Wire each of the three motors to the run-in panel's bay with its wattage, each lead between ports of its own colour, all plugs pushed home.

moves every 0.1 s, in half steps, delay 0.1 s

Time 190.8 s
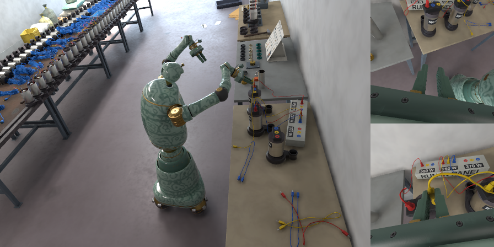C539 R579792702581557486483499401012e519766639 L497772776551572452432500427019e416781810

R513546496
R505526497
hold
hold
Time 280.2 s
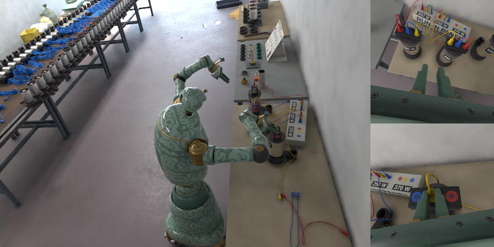C539 R594807583580560503505499400012e557779509 L536772687564577492488500401020e448771719

R498502498498500500500
R496498499
hold
hold
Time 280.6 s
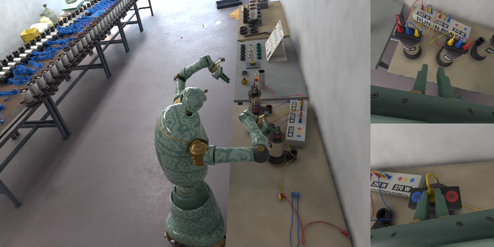C539 R594807583580560503505499400012e557779509 L536772687564577492488500401020e448771719

R496498497500500498500
hold
hold
R496498499498500500510
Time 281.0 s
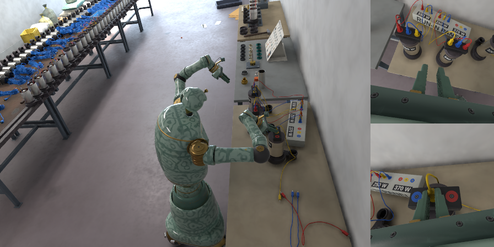C539 R594807583580560503505499400012e557779509 L536772687564577492488500401020e448771719

R496498499498500500508
R496496499
R482492499
R464482495
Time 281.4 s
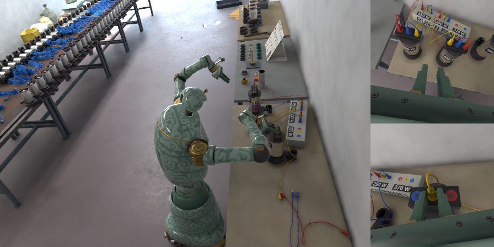C539 R593806583580559503505498400020e557778509 L536772687564577492488500401020e448771719

R453464489501498504500
R451456477500496508500
R457482445498488520500
R466516412496478532500e468530390
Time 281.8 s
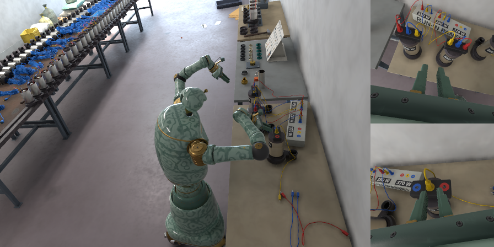C539 R584800580578563505508499400020e556772507 L536772687564577492488500401020e448771719

R471538393493474537500
R473544391491472535500
R469546394491472535500
R466546398489474535500
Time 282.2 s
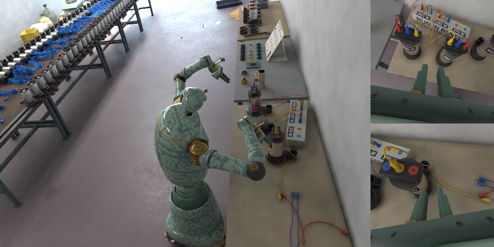C539 R577807558557581515527498404020e546779482 L536772687564577492488500401020e448771719

R469542407488476530500
R474534422489478524500
R478526441492484519500
R485518459494490511500
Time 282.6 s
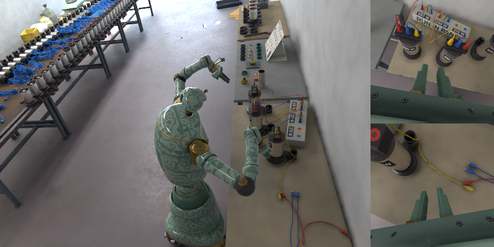C539 R571816539537591517544499410020e531783464 L536772687564577492488500401020e448771719

R492510478497496506500
R497502493
hold
hold
B500501500
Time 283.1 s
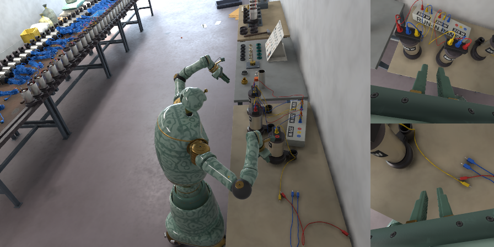C539 R570818536533593516547499412020e526783461 L536772687564577492488500401020e448771719

B501507500
B503518500
B506531500
B508542500
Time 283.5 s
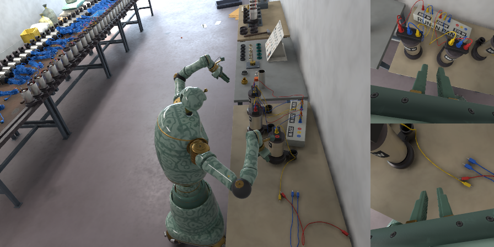C539 R570818538533593517547499412020e526783464 L536772689564577492488500401020e448771723

B509552500
B509557499
B510558499
B510558500
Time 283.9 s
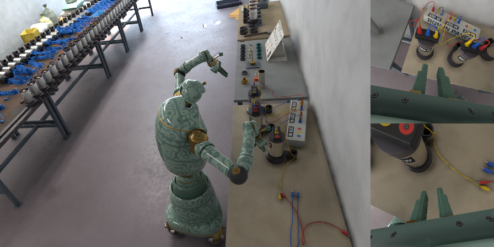C539 R568817563533593516546499411020e524783492 L535772715564577492488500401020e447771750

B510554500
B508546500
B506536500
B504524500
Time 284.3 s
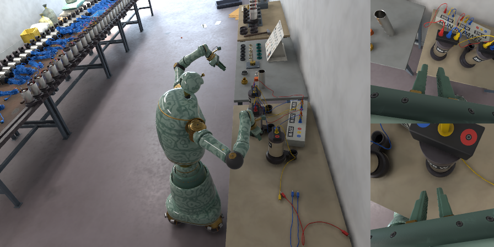C539 R567817586533593516546499411020e523783512 L534773737564577492487500401020e445771771

B502512500
hold
hold
hold
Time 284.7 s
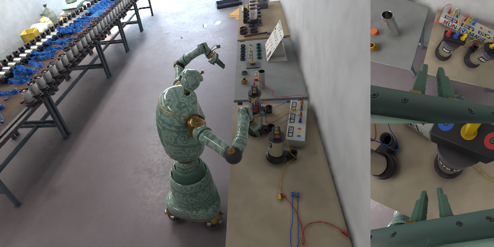C539 R567818591533593516546499411020e523783516 L533772742564577492487500401020e445771774

hold
R501510484497494506500
R503522460494488511500
R506534436488480518500
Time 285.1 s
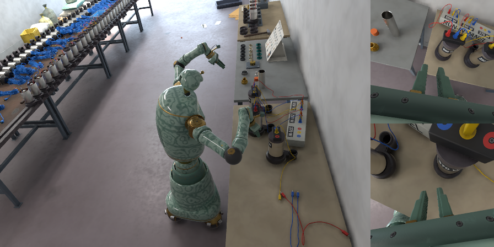C539 R567818589531594516548499412020e522783515 L533772742564577492488500401020e445771774

R507542420483474523500
R509550406481470527500
R514554395476468528500
R517556387473464527500
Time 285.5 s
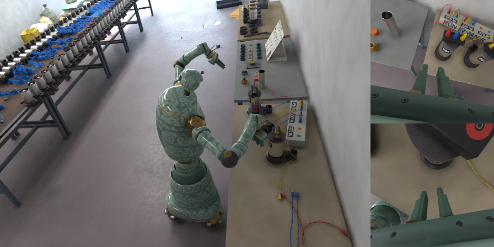C539 R569827573513599510563499422020e517784511 L533772741564577492487500401020e445771774

R521556388471464527500
R525556389467464524500
R527554389465462522500
R529552389466462518500
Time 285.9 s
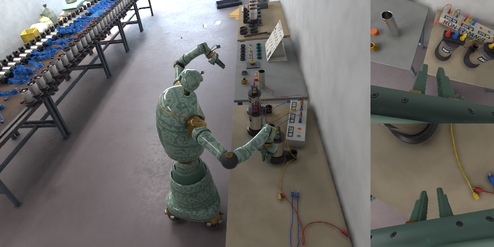C539 R573840549493599490581500442020e518787512 L533772741564577492488500401020e445771774

R530550392465464516500
R530544404467468512500
R527536420470472509500
R522526439477478504500
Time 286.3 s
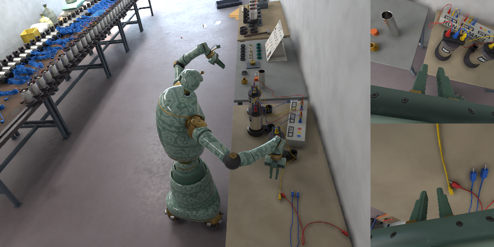C539 R579851526486592464594501465020e522792515 L533772741564577492487500401020e445771774

R516518456484484501500
R510508478490492500500
R503502494
hold
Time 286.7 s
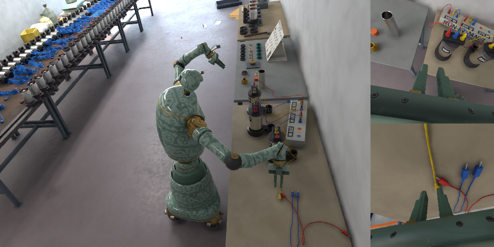C539 R583855516488587452597501476020e523795517 L533772741564577492487500401020e445771774

hold
R497504483507498497500
R494510466515498495500
R489514449521498494500
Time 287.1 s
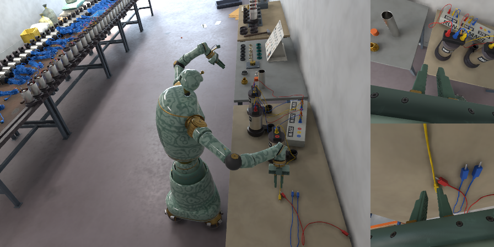C539 R583856515489587453597500477020e522794516 L533772741564577492488500401020e445771774

R487516441525498495500
R489516439526496493500
R490518447523496494500
R494520466515498497500
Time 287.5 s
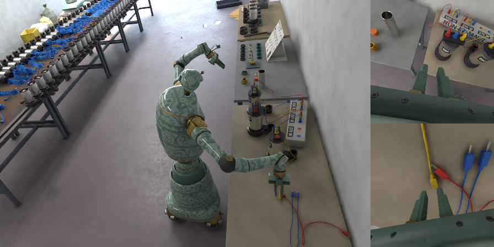C539 R580860503493595468598500479020e514792510 L533772741564577492487500401020e445771774

R497524485
R498524498
R498520500
R498510500
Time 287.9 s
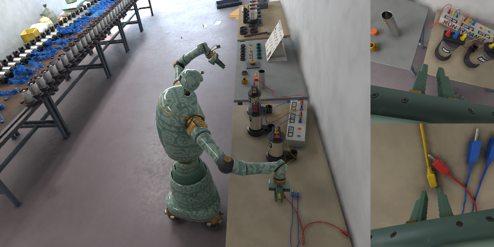C539 R580865498495597475598500480020e512792510 L533772741564577492488500401020e445771774

R500502500
hold
R500500500500500500480
hold
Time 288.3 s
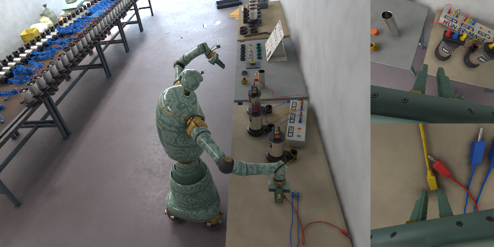C539 R579866498495597475598500480020e513793510 L533772741564577492487500401020e445771774

hold
hold
R498498502
R491498502
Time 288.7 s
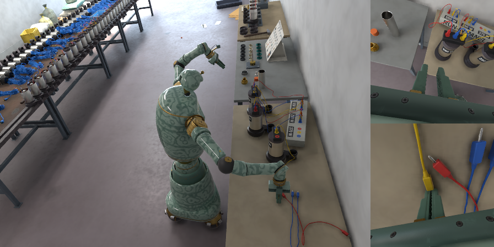C539 R579866498495597475598500480002e513793510 L533772741564577492487500401020e445771774

R485498503
R487500502
R494500501500500500518
hold
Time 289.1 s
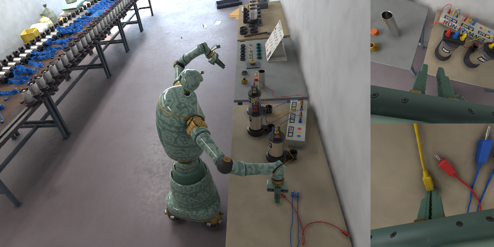C539 R577866499495597474598500480007e511792509 L533772741564577492487500401020e445771774

hold
hold
R500496500
R500480500
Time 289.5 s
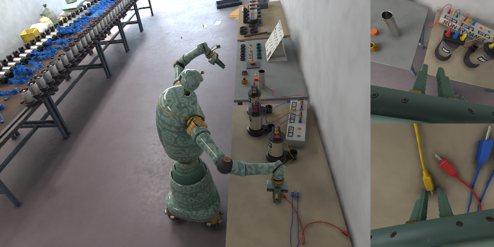C539 R577866499495597474598500480020e511791509 L533772741564577492487500401020e445771774

R501466506498500500500
R505464527489500502500
R511470551479500504500
R515478562473500505500
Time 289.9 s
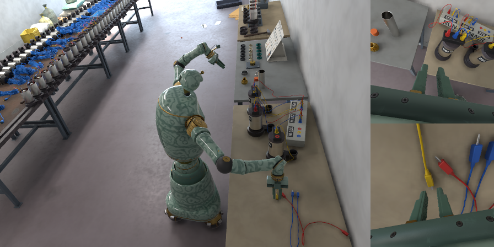C539 R578860503494595469598500480020e511790509 L533772741564577492488500401020e445771774

R515482560475500505500
R513484549479500506500e542510528
R510488534485500503500
R503494517492500500500
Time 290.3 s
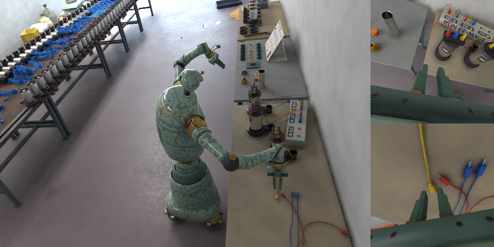C539 R581856514491588453598500480020e519794514 L533772741564577492488500401020e445771774

R499498506
hold
hold
R496508491491500502500
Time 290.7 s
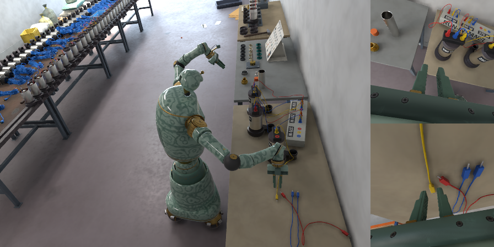C539 R581855515491587451598499480020e521794515 L533772741564577492487500401020e445771774

R493514480483500505500
R491520472474502507500
R489522470472502507500
R489526470475500505500
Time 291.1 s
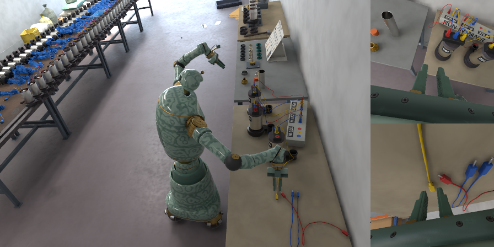C539 R580860510486577438598500479020e523797518 L533772741564577492488500401020e445771774

R491528472481500505500
R494526479489500502500
R496522487
hold
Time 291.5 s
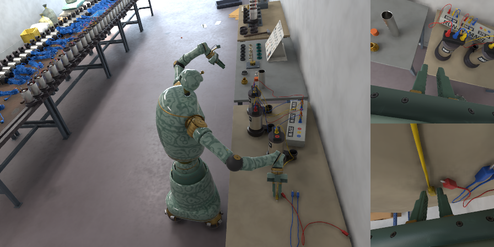C539 R579865506485571431598501479020e524800519 L533772741564577492488500401020e445771774

R498504498
hold
R498504498500500500480
hold
hold
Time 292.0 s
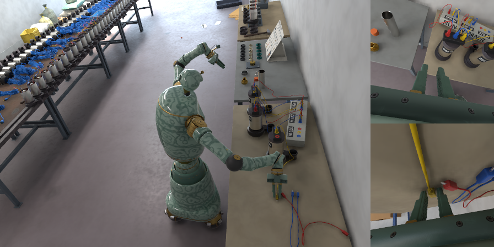C539 R579865506485570430598500479012e524800519 L533772741564577492488500401020e445771774

R498504498502500500500
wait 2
R500482500
R502458502502502498500
R509434516509510498500
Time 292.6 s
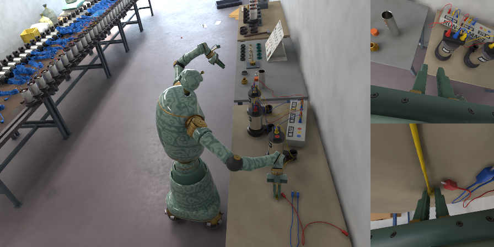C539 R579864505485571431598500479012e523800519 L533772741564577492487500401020e445771774

R520420532517520497500
R535414551526530493500
R547416566531538487500
R553418577534542484500
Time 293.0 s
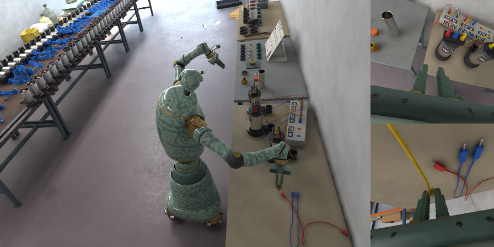C539 R583848512479579442594500466012e527794520 L533772741564577492488500401020e445771774

R552424583532542482500
R553430587530540479500
R554434591531540477500
R553442597529540473500
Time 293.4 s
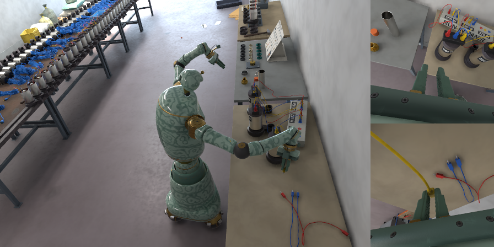C539 R595832529477593470579500439012e537785529 L533772741564577492488500401020e445771774

R554448602526542470500
R554456604522540470500
R555462608522540468500
R555472610520540467500
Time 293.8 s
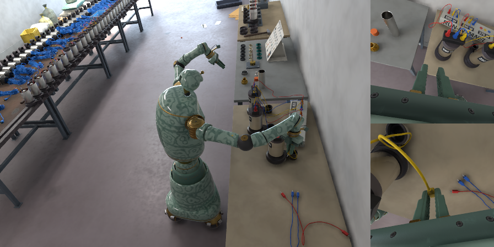C539 R607820551492599494557500417012e543780536 L533772741564577492488500401020e445771774

R554480612517542464500
R554488614513542462500
R552496613511540461500
R550506611507540461500
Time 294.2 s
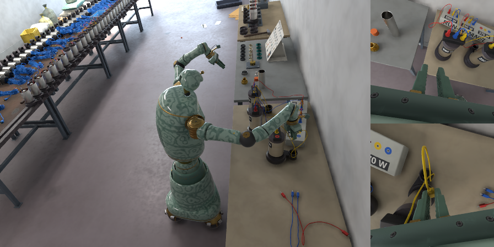C539 R619815575517598505528500404012e546780542 L533772741564577492488500401020e445771774

R550514611503540460500
R549520611501540460500
R547526608499540459500
R548534605495540460500
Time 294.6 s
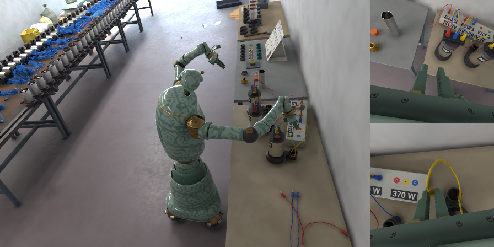C539 R631818602547588497494500400012e552784559 L533772741564577492488500401020e445771774

R545540598493538462500
R540548579492532468500
R533554553493522474500
R524560523495512485500
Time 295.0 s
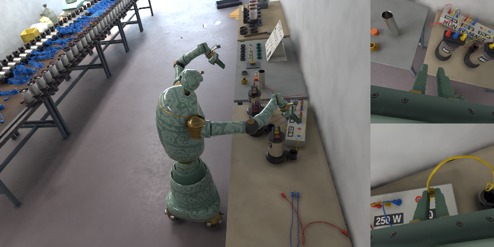C539 R639826620562576480470500405012e554787578 L533772742564577492488500401020e445771774

R518562501
R514554492
R509544494
R505526497
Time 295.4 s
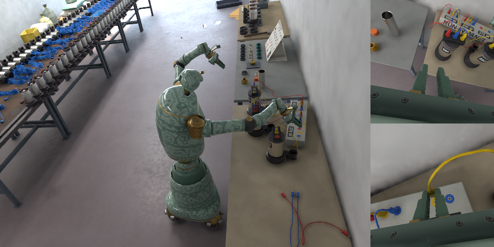C539 R644838622566571475464501407012e553793588 L533772741564577492488500401020e445771774

hold
hold
hold
hold
hold
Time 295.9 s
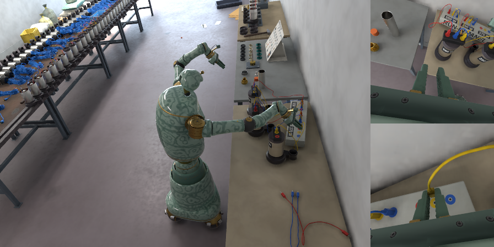C539 R645841622566571475465500406012e553794590 L533772741564577492488500401020e445771774

R489508504e501498494
R482516509
R484518507
R491518504
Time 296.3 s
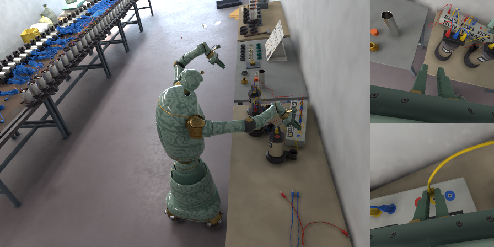C539 R643843623566571475465500406012e553795589 L533772741564577492487500401020e445771774

R498516502
R498512500
R498506500
hold
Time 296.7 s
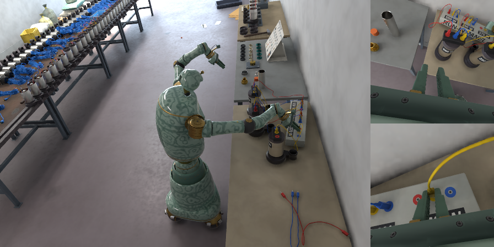C539 R642846624566571475465500406012e552796589 L533772741564577492488500401020e445771774

hold
R500504498
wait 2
R500510498500500502500
R500516498
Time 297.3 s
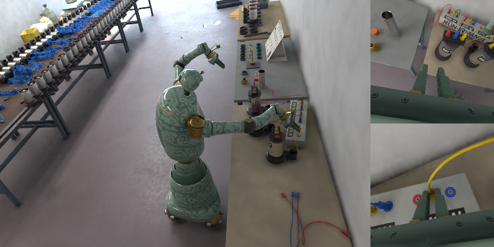C539 R642846624566571475465500406012e552796589 L533772741564577492488500401020e445771774

R500520498501500504500
R501522496
R503526496501500504500
R503528496
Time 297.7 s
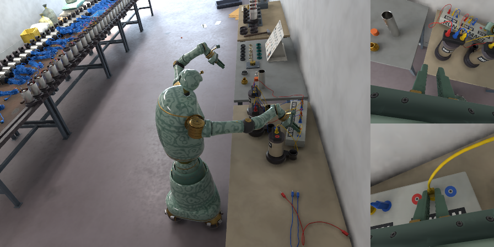C539 R642848624566571476465500406012e552797591 L533772741564577492488500401020e445771774

R503524496501500504500
R503520496
R501514496502500502500
R498506498500500500500
